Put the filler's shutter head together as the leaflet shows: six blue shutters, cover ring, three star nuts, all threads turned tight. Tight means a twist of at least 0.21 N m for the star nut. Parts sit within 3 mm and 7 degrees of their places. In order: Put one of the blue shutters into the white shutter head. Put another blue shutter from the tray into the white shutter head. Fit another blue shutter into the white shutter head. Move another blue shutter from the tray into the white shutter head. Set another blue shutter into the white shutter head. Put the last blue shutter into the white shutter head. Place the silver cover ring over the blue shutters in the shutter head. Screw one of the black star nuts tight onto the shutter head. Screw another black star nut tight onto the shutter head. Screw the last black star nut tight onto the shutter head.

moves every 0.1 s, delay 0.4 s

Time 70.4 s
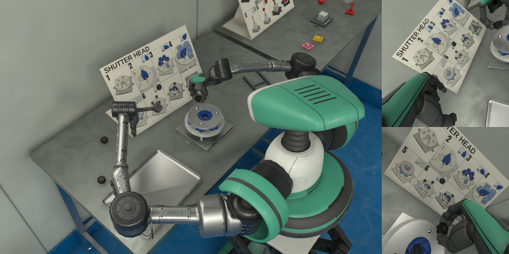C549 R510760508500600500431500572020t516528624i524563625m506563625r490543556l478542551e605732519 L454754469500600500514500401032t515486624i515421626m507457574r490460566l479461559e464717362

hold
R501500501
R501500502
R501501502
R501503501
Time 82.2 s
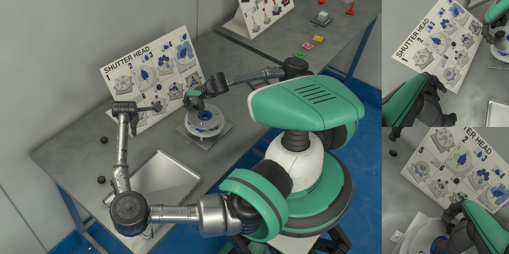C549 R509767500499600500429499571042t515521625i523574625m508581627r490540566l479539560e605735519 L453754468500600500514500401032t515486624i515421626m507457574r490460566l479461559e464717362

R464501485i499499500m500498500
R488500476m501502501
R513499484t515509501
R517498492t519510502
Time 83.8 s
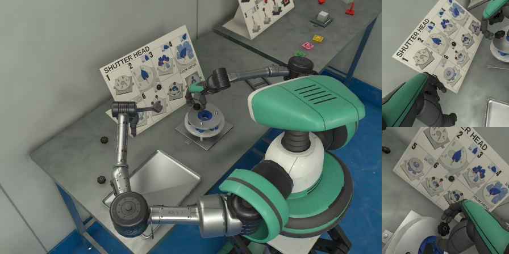C549 R509767507500600500430500572038t515520624i523573625m507574625r490540566l479539560e606735519 L454754469500600500514500401032t515486624i515421626m507457574r490460566l479461559e464717362

R501499498500502500500t500506500i500493500m500493500
Rt501509498i499496499m500496498r500500499l500500499
R500500500500501500500t502519494i499492497m499491496r500500497l500500497
R500500500500502500500t503529489i498487495m499486494
Rt502524491i499489496m499487495r500500497l501500497
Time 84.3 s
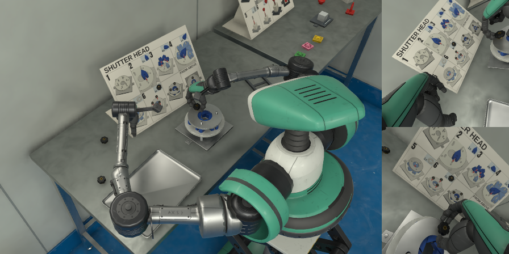C549 R509767506500600500431500573026t515526624i524567626m507568626r490540566l479539560e606735519 L454754469500600500514500401032t515486624i515421626m507457574r490460566l479461559e464717362

R500499500500502500500t503524491i498489497r500500497l501501498
R500499500500503500500t504527489i498487496m500486494r500500497l501501498
R500499500500506500500r500500497l500500498
R500499500500510500500t504529488i498485495m500483494r500500497l500500498
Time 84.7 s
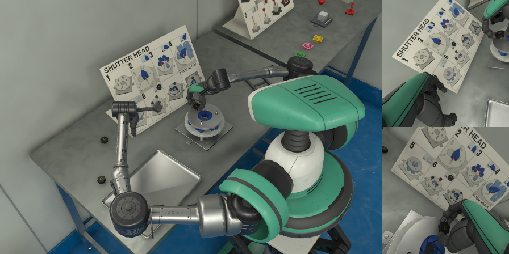C549 R509767506500600500433500574019t515531623i523564624m506567624r490540563l479539556e605735519 L454754469500600500514500401032t515486624i515421626m507457574r490460566l479461559e464717362

R500499500501513500500t505529488m499483494l500500498
R500499500501516500500
R501499501500518500500t507529488i498487496r499501499l500501498
R501499501500519500500t509528489i498488496e484494498
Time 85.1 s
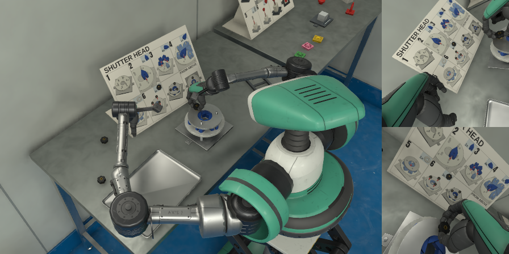C549 R509767506500600499439500579019t513531623i523564624m507567625r491540559l479540554e603735518 L454754469500600500514500401032t515486624i515421626m507457574r490460566l479461559e464717362

R501499501500518499500e484489499
R502499501500514499500t512526490i498491497m499483493r500501499l500501499
R502499501500510500500t512525491i498492497m498484493e493493500
R503499501500508500500t507521492i498493498r500501499
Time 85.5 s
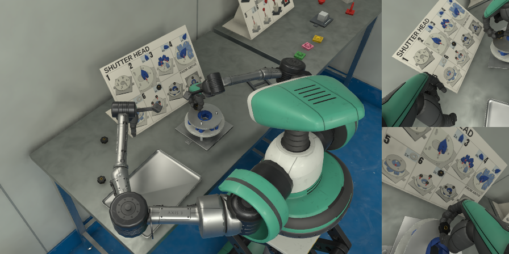C549 R509767506499600500459500591019t510531623i524562624m507568625r490540557l479541552e597735518 L453754469500600500514500401032t515486624i515421626m507457574r490460566l479461559e464717362

R504499501500507500500t505519493i498494498r500502499
R504499501500507499500i499495498m499484494e496495500
R504499501500507499500e496493500
R502499500500498500500e502503500
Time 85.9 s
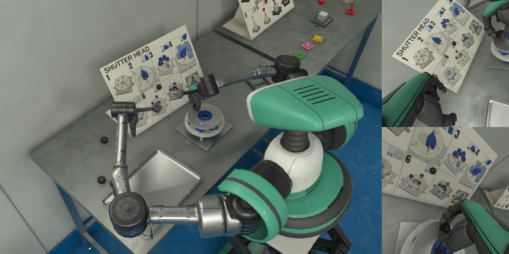C549 R508767506499600500473500596016t515533623i523560624m507568625r490541556l478542551e593732517 L453754469500600500514500401032t515486624i515421626m507457574r490460566l479461559e464717362

hold
Rt505520493i499494499m498482493
hold
R502499500500501500500
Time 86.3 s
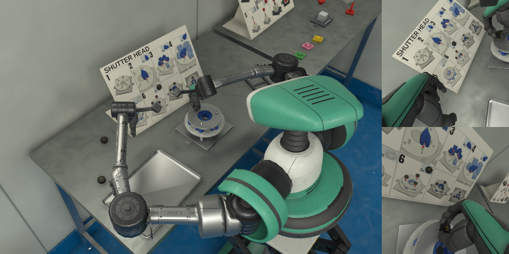C549 R508767506499600500477500597016t515533623i523560624m507568625r490543556l478542551e591731517 L453754469500600500514500401032t515486624i515421626m507457574r490460566l479461559e464717362

Li500499500m500500501
Lt500505501i501493501m499499510
Lt500514501i504484501m498488533
Lt500521500i506481500m499459547
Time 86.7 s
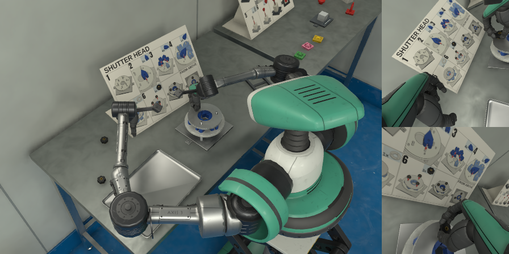C549 R508767506499600500475500597016t516533623i524559624m507568625r490543556l478542551e592732517 L453754469500600500514500401032t515486624i515421626m507457574r490460566l479461559e464717362

Lt500520498i506484498m500446537
Li505489497m502452517
Li503494498m501473502
Lm501488499
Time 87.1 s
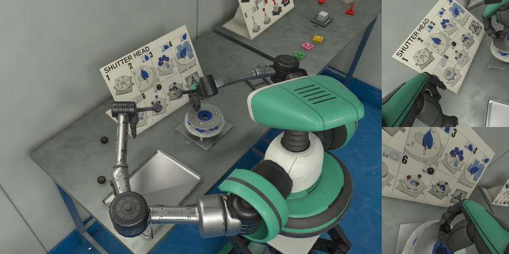C549 R508767506499600500475500597016t516533623i524559625m507568625r490543556l478542551e592732517 L454754469500600500514500401060t515500626i519405627m505444609r490460566l479461559e464717362

hold
Rt503512497i499497499m499490497 L497500501500498500500t500496501i500509501m500506500
Rt500501500i500499500m500499500e501495501 L490504503500495500500t500490501i500515501m500513500
R502498500t500499500i500501500m500501500 L480508506500491500500t500487501i500514501m500513501
